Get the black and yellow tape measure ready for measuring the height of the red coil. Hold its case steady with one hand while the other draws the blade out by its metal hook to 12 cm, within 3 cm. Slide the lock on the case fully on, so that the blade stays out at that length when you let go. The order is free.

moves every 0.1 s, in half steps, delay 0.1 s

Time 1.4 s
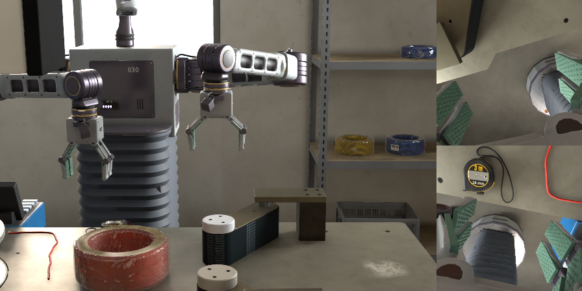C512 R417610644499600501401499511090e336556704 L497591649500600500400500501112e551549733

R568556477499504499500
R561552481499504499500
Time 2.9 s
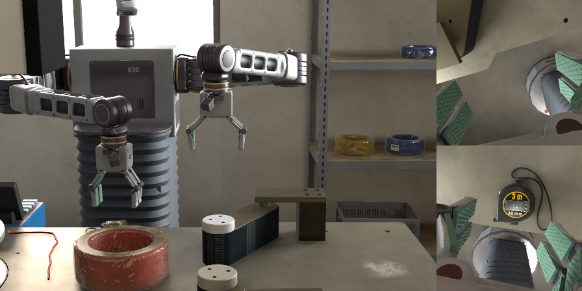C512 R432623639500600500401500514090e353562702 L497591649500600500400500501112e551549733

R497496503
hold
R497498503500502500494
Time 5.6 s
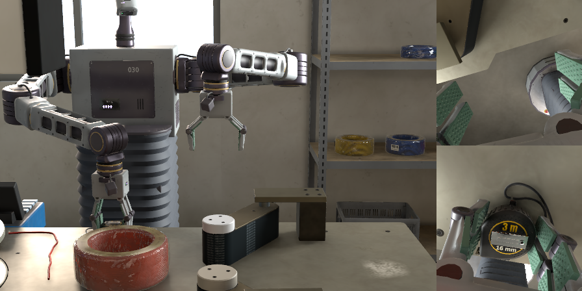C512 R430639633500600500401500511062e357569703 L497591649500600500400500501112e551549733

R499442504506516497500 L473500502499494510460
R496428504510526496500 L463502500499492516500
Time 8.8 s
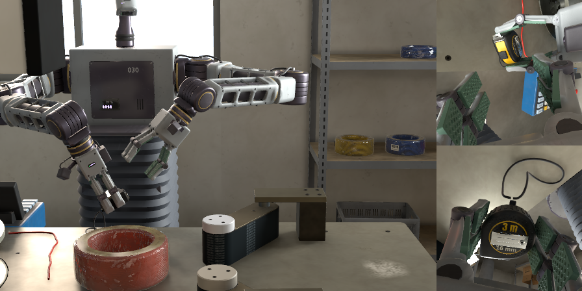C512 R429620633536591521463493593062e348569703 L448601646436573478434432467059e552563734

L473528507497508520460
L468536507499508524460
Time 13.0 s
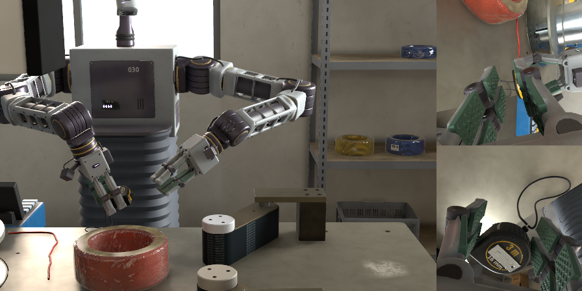C512 R429622632529594520449498586068e352568703 L464611636428557460452418469018e559570745

R499512499487470507500 L499512521515496476500
R499510499485472507500 L499512521517496474500
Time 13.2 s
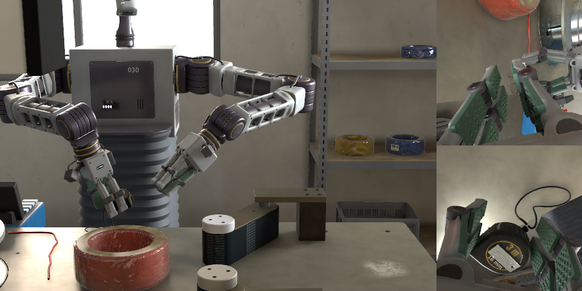C512 R429624632524595519439500580068e354568702 L465613638434565462446424463018e558568744

R497510500485472507500 L497510523515496473500
R496510499485470507500 L497510520514498474500
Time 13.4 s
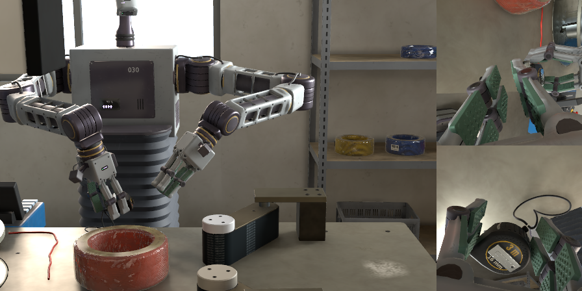C512 R429626632520597516431502573068e355567702 L465614640442573465440432458018e558566742

R496510499487470507500 L499512521515498476500
R499512499487470507500 L499510521515496476500
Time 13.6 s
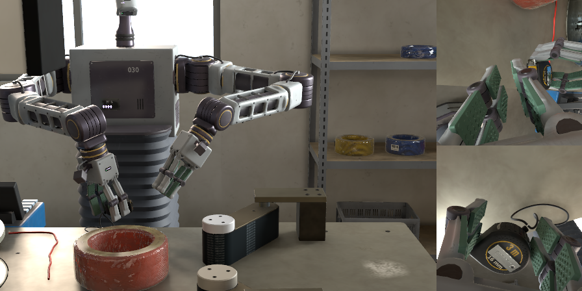C512 R429628631514598512422504562068e356567702 L465616642450581470433442453018e556565739

R499512499486470506500 L499510521515496473500
R497512500486472506500 L499510521515496473500
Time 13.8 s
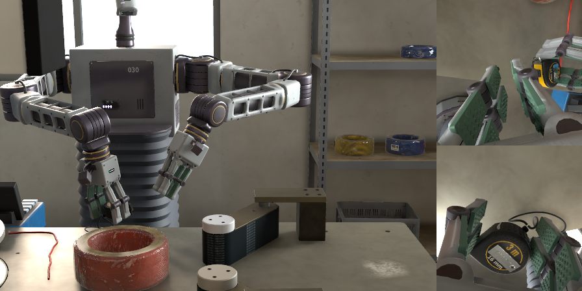C512 R429629631512599510417505555068e356567702 L465617644457586473430449450018e555563737

R496518499487476507500 L499510521514496474500
R497526500489478506500 L499510521514496477500
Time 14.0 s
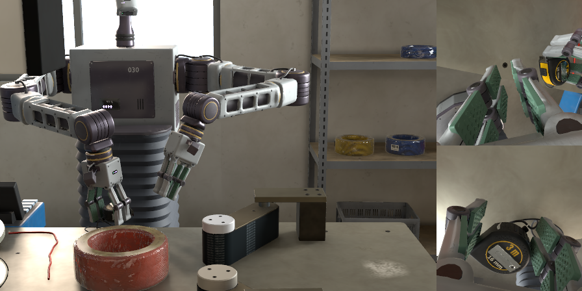C512 R429631630508599506412505547068e356567702 L465619646466591477427458446018e552562734

R499532501490482504500 L499508518513498479500
R499532501494486503500 L500506514511498483500
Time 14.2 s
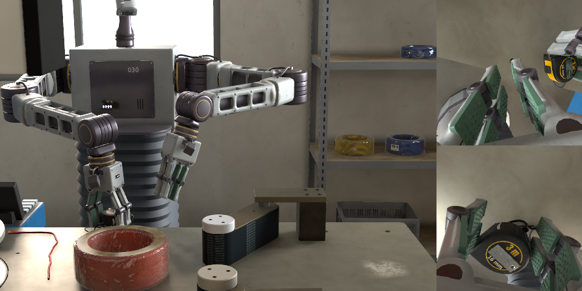C512 R429635630506600503408505540068e356569703 L465620648473594481424467444018e550561732

R499526501 L500502511507498487500
R499516501497498500500 L500500508506498491500
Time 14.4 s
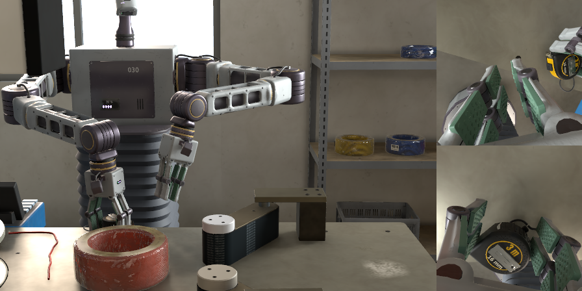C512 R429639630505600502407504537068e357570703 L465620649479596484423473442018e549561730

R497506503
R496500504500500500528
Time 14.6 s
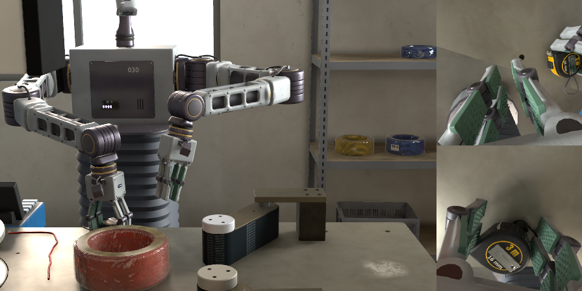C512 R429640630505600501407505537068e357570703 L465621649480597485423474441018e548560729

R497498503
hold
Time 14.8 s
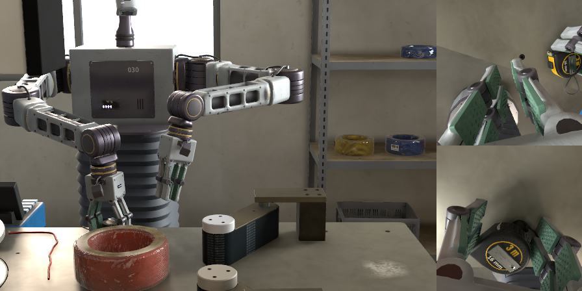C512 R429640630505600502407504537085e357570703 L465621649479597485423474441018e548560729

hold
hold
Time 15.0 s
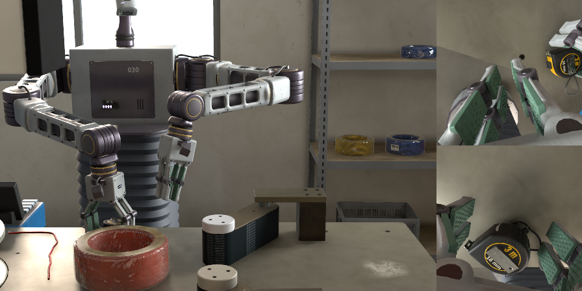C512 R429640630505600502407504537096e357570703 L465621649479597485423474441018e548560729

hold
hold
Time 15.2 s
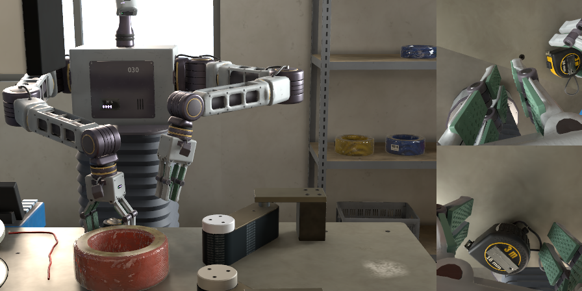C512 R429640630505600502407504537096e357570703 L465621649479597485423474441018e548560729

hold
hold
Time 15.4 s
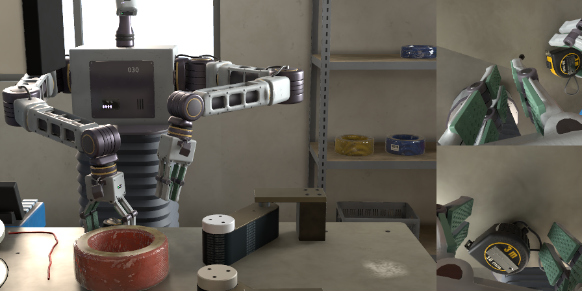C512 R429640630505600502407504537096e357570703 L465621649479597485423474441018e548560729

R497496503501502499500 L496498501
R497494506503508497500 L494498500
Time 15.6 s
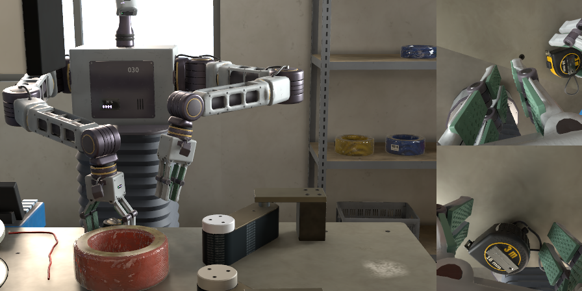C512 R429640630505600502407504537096e357570703 L465621649479597485423474441018e548560729

R496490507506516494500 L492500500
R496488507508522491500 L490502499
